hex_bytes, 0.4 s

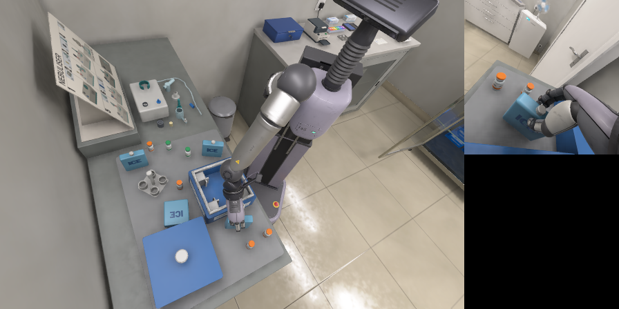R 131 713 202, 21 98 0, 4 0 -100, 22, tips 13 22 104, 20 56 105, 6 57 105, -9 34 54. Base. Camera 806, 12 83 54, 99 -15 0

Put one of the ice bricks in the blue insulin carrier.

87876646C839809712ECE8028107FB8007F17FC8007EB7F98008017DB800800800
